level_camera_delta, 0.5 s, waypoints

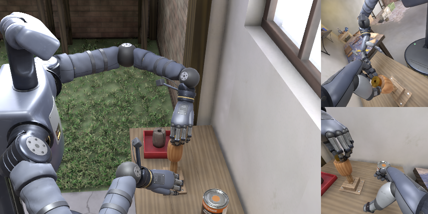R 47 949 918, 0 82 57, 100 0 0, 85, tips 15 -3 125, 21 96 125, 4 96 125, -12 97 122, -28 97 106. L 94 887 1073, -1 100 0, 21 1 98, 31, tips 15 -23 124, 21 -68 125, 4 -69 125, -12 -64 122, -28 -66 110. Base. Camera 1117, 2 57 82, 100 -4 0

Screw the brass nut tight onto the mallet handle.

R500500500500500500499t500499500i500501500m500500500r500500500l500501500 L500499499501408500508t500503500i500495500m500496500r500491500l500490500 B500500500
